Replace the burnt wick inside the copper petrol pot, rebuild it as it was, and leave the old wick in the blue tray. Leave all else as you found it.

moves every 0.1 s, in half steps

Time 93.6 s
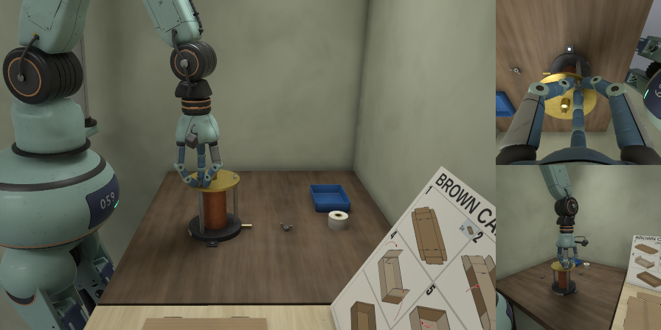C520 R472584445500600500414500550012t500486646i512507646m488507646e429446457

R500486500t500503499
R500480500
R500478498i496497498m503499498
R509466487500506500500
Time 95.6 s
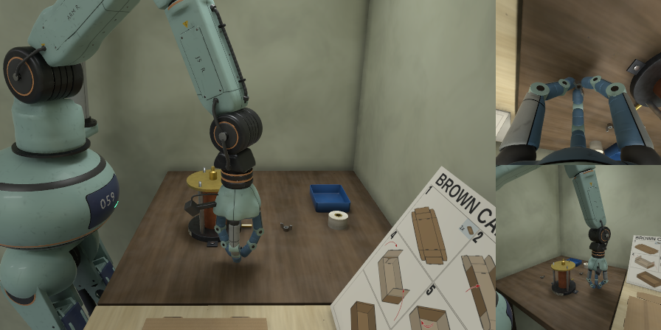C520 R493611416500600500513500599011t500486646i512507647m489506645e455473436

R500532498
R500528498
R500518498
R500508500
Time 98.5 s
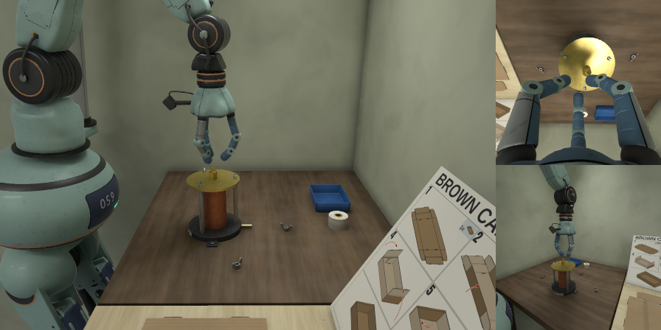C520 R479573453500600499550501587028t500478647i518511647m481511647e424443462

R492554519
R498544504
R500532500
R500520500
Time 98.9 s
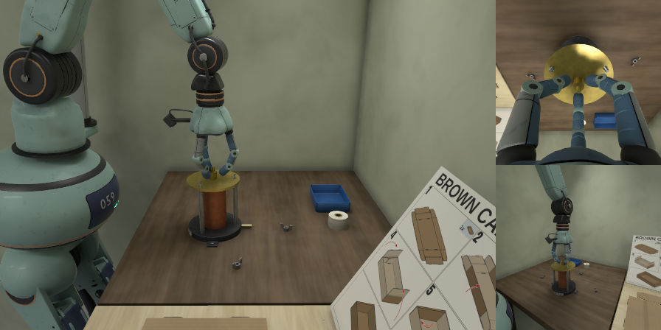C520 R478583455500600500550500586028t500478647i518511647m481511647e431447462

hold
hold
hold
Rt500505500i495497500m504498500
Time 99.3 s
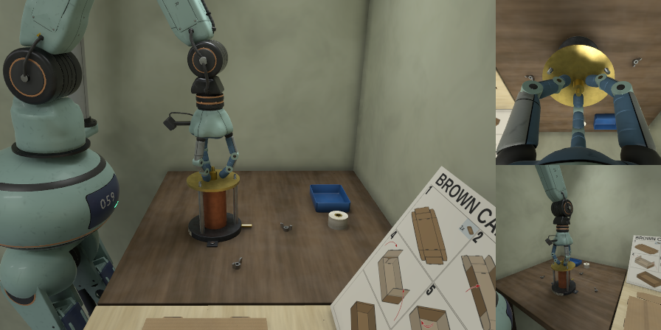C520 R478584455500600500550500586027t500478647i518511647m481511647e432447461

hold
Rt500505500i495497500m504497500
Rt500505500i495497500m504497500
Rt500505500i495497500m504497500
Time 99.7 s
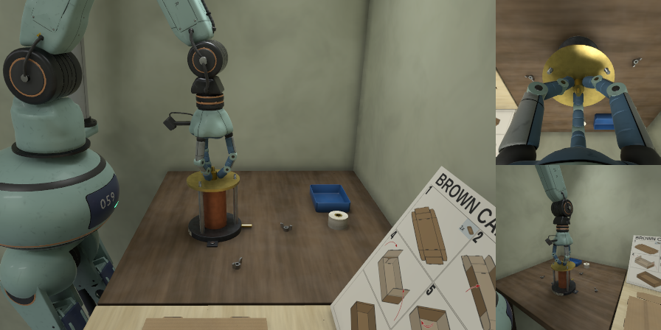C520 R478584455500600500550500586016t500485647i513508648m486508647e432447461

Rt500505500i499499499m505498500
Rt500504498i494496496m505497497
Rt500510494i486492491m513493492
Rt500511493i483490490m515491490
Rm514492491
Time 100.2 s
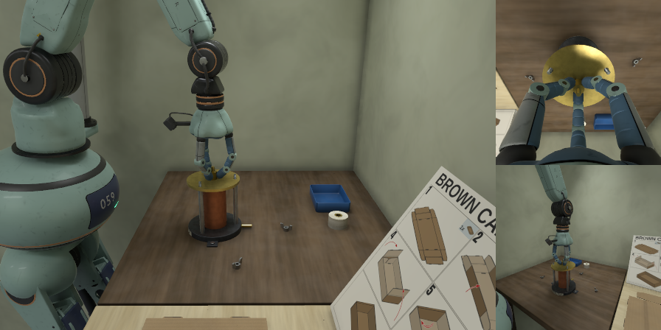C520 R478584455500600500550500586013t500486646i512507647m487507646e432447461

R500492500m514493492
R500482500i485491491
R500470500t500511494i484491490m515492491
R500464500t500513493i482490489m517491490
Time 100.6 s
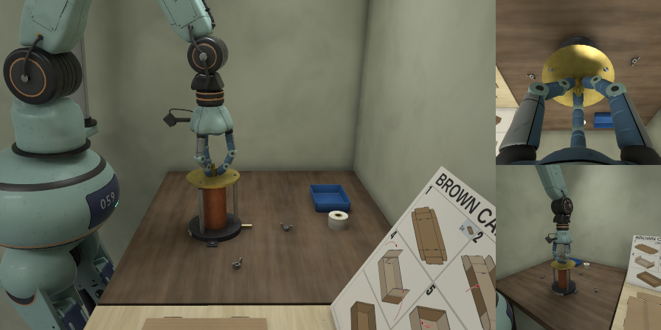C520 R478581455500600500550500586013t500486646i512507647m487507646e430446462

R509452507t500515492i480489487m519490488
R524442522i479488487
R545450544
R571472566
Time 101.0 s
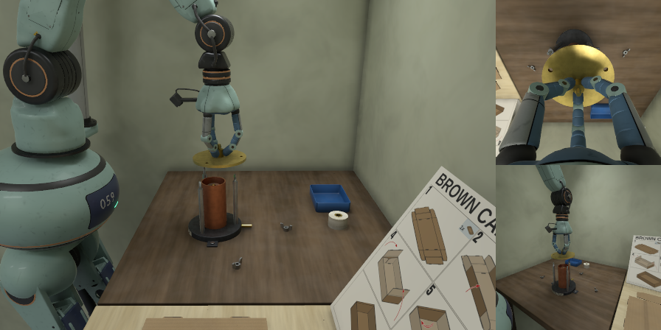C520 R484570460500600500551500586012t500486646i512507647m487507646e425443464

R586488581
R586496581
R575510570
R558536555
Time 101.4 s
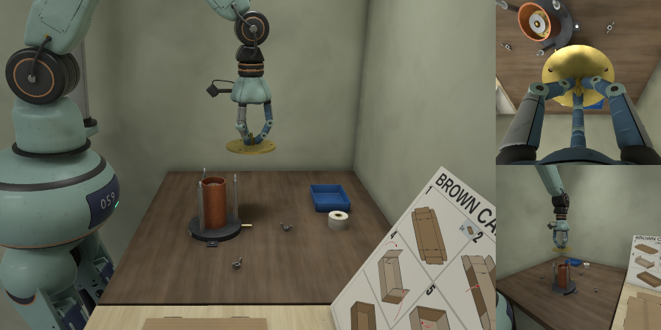C520 R502570477499600499550501586012t500486646i512507647m487507646e437450470

R541566539
R528596526
R517616515
R509622509
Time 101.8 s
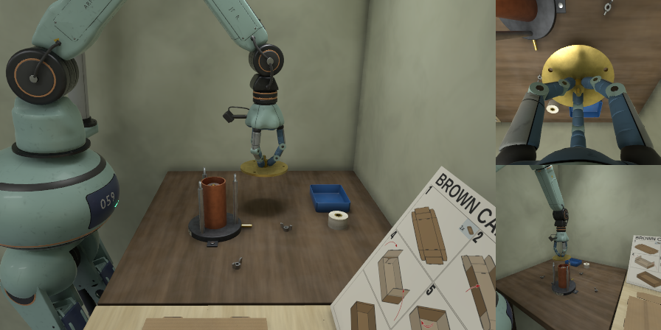C520 R509587483499600500551501586012t500486646i512507647m487507646e452462475

R504604502
R500580500
R498548498
R498518498
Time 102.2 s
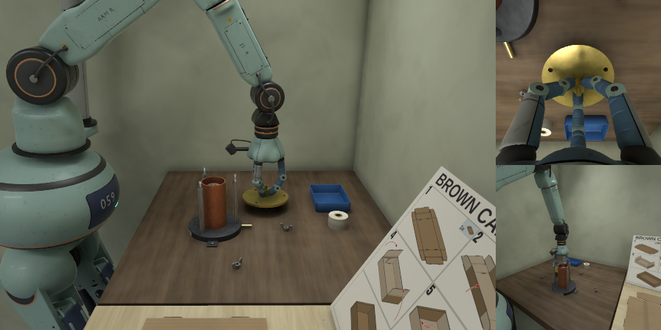C520 R510608484500600500550500586012t500486646i512507647m487507646e462474476

hold
R498496500
hold
hold
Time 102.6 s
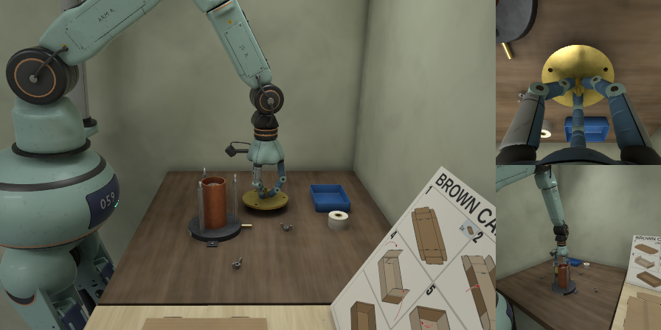C520 R510609484500600500550500586012t500486646i512507647m487507646e462474476

R500510500
R498524500m520490487
R498526500
R500516500
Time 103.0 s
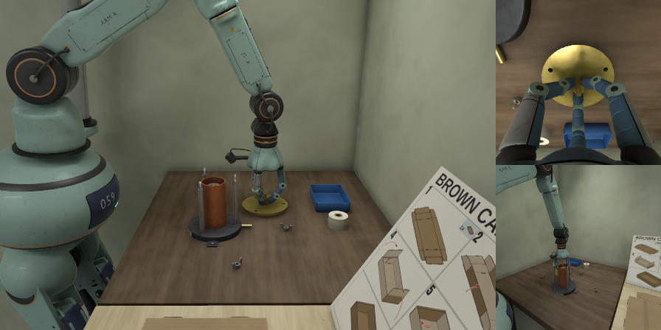C520 R510614484500600500550500586012t500486646i512507647m487507646e464477477

hold
R500498500
hold
hold
R500492500t500511494i484491490m515493491
